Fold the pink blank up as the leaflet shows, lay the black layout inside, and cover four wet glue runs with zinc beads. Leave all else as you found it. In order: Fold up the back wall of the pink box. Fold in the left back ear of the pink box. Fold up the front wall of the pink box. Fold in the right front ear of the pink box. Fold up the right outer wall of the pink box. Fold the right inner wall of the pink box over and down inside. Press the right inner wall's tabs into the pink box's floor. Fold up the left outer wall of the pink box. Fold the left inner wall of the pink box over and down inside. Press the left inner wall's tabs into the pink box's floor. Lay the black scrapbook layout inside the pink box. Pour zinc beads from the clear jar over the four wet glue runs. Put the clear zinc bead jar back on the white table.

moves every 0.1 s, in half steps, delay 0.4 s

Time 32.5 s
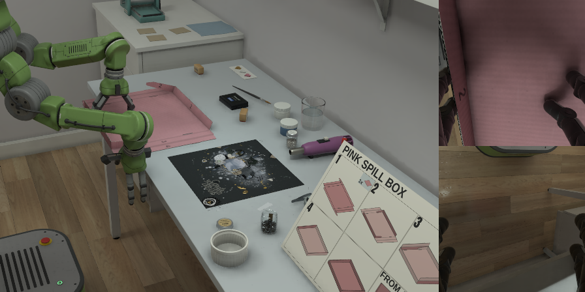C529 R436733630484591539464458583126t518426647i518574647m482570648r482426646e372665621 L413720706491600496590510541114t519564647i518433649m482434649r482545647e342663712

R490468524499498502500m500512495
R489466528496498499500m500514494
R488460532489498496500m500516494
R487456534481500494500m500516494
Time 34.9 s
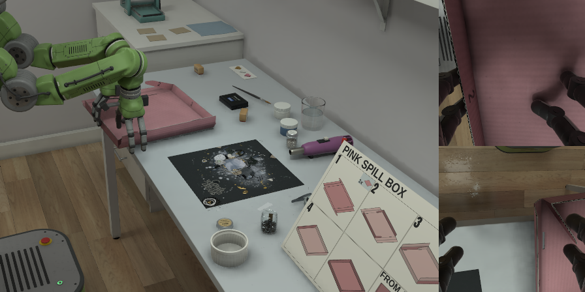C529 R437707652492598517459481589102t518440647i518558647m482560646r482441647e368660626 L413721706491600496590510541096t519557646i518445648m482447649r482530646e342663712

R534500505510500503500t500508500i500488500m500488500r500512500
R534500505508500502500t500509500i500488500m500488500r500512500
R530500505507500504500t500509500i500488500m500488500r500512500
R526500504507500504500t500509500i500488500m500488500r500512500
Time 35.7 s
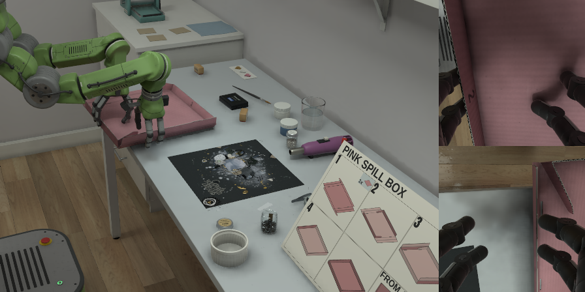C529 R451707654486595529461467586056t518458647i518530647m482532646r482469647e383658627 L413721706491600497590510542096t519557646i518445648m482447649r482530646e342663712

R499536504502502501500t500513500m500497500
R495532509t500504499i500492498m500493498r500508498
R493520517503500499500t500512495i500479492m500478492r500521492
R488510525504500499500t500502500i500499500m500499500r500501500
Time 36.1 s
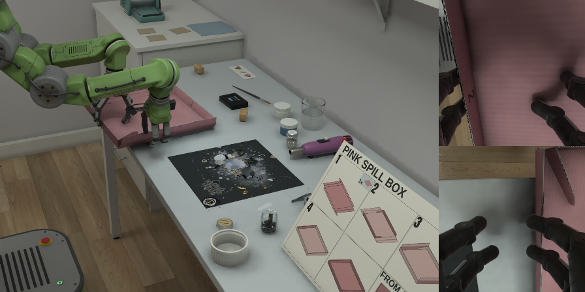C529 R453711655484593533461463584036t518470647i518522647m482523646r482477647e386659626 L413721706491600497590510542096t519557646i518445648m482447649r482530646e342663712

R484498529504500501500t500510498i500492497m500492498r500508497
R484492529504500501500t500498502i500512504m500511504r500489504
R486490531504500501500i500512503
R486494531504500501500i500515504
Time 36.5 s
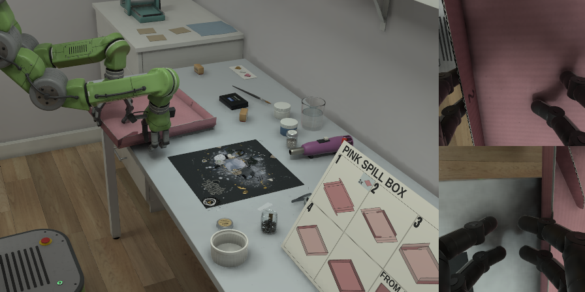C529 R451716658484592536462461584010t518482644i518508643m482509642r482491642e385660627 L413721706491600497590510542096t519557646i518445648m482447649r482530646e342663712

R486498531t500498501i500511503
R486502531i500508502
R486508529496500499500
R490512524492500498500
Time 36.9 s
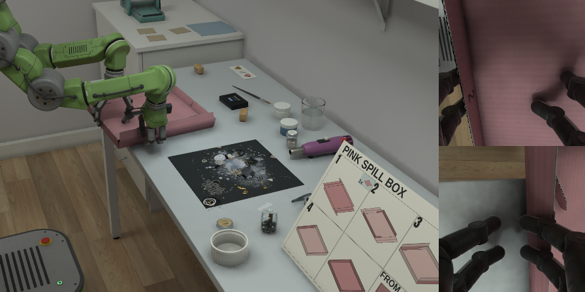C529 R448715664483591538462459583022t518481646i518519646m482519646r482481646e383661628 L413721706491600497590510542096t519557646i518445648m482447649r482530646e342663712

R494514511492500498500
R500512500
R501510496i500510504m500502501
R501504498i500509504m500502501
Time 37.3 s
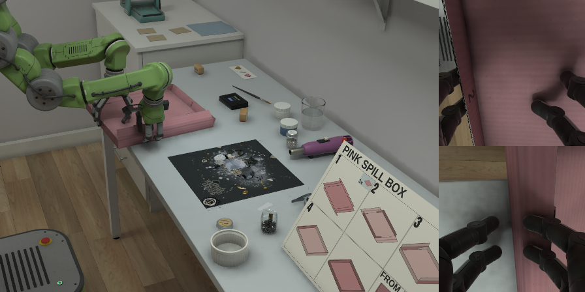C529 R446715669483592536461461583022t518480647i518518645m482519646r482480646e382661629 L413721706491600497590510541096t519557646i518445648m482447649r482530646e342663712

hold
hold
Ri500508503m500499500
hold
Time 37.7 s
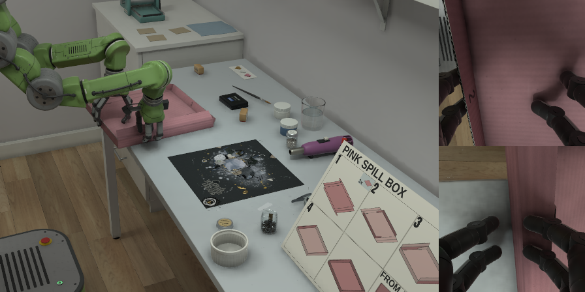C529 R446715668484592534461462584025t518480647i518520646m482520646r482480646e382661629 L413721706491600497590510541095t519557646i518445648m482447649r482530646e342663712

hold
Li500508500m500506499r500502500
Lt500493501i500503500m500501499r500513502
Lt500500501i500498499m500495498r500525501
Rm500501500 Lt500503501i500496499m500494499r500526501
Ri500509504 Li500496499m500494499r500530500
Lr500531498
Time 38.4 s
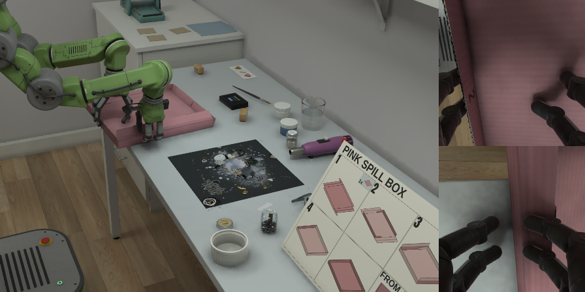C529 R446715668484592534461462584024t518480647i518520646m482520647r482480646e382661629 L413721706491600497591510541096t519557646i518445648m482447648r482533646e342663712

Lt499501501r500534497
Lt499500500r500536496
Lr500534495
Lt499500500r500531494
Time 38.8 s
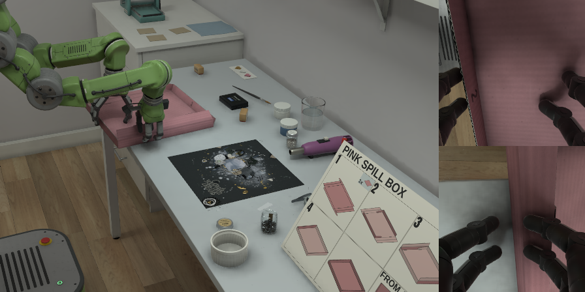C529 R446714668484593534461462584024t518480647i518520647m482521647r482480646e382661629 L412720706491599496590510541102t519560646i518441647m482441647r482541647e342663712

Ri500510502 Lt499500500r500533493
Lr500532493
Lt500501500r500517495
Lr500487504
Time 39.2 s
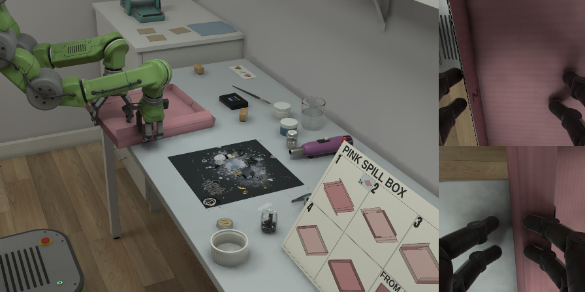C529 R446714668484593534461462584024t518480647i518520647m482521647r482480646e382661629 L412720706491599495591510541103t518560646i518441647m482441647r482553647e341663712

Lt500504501r500478506
Lr500480505
Lr500489502
Lt500501501i500505501m500505501r500494502
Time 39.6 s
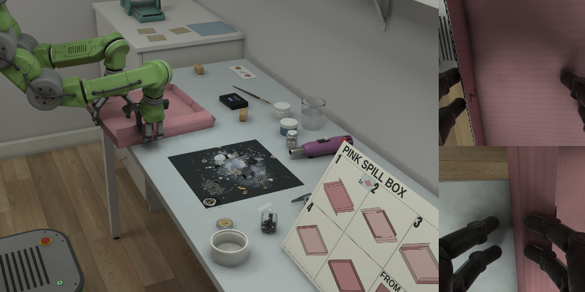C529 R447715668484592534461462584025t518480647i518521647m482521647r482480646e382661629 L413720706491600497590510542101t518558646i518441647m482441647r482580642e342663712

Lt500497501i500511501m500511501r500490503
Lt500493501i500515501m500515501r500485503
Lt500493501i500513501m500513501r500484503
Lt500494501i500510501m500508501r500486503
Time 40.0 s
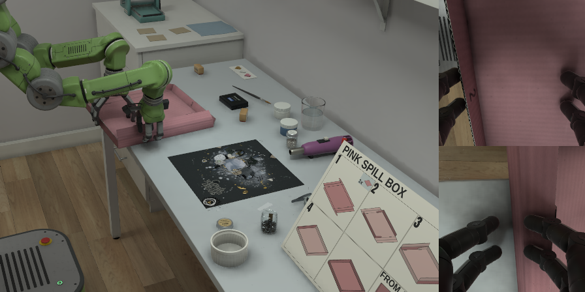C529 R446715668484593534461462584025t518480647i518520647m482521647r482480646e382661629 L413720706491600497590509542100t518558647i518441647m482441647r482563646e342663712

Lt500500501i500502501m500500501r500493502
Lt500506500i500492500m500490500r500500501
Lt500509499i500489499m500487499r500503500
Lt500510499i500490499
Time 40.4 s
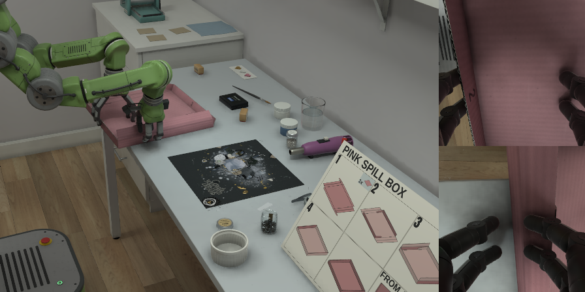C529 R446715668484593534461462584025t518480647i518520646m482521647r482480646e382661629 L413720706492600496590509542095t518557647i518446647m482448648r482563646e342663712

Lt501511499
Lt501511499i500498500r500502501
Lt501512498
Lt500513498
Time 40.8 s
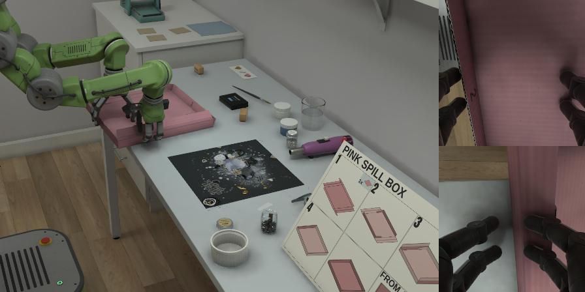C529 R446715668484593534461462584025t518480647i518520646m482521647r482480646e382661629 L412720706492600496590509542106t518559647i518436647m482437647r482565646e342663712

Lt500513497
Lt500501500
Lt500495501r500502500
Lt500494502
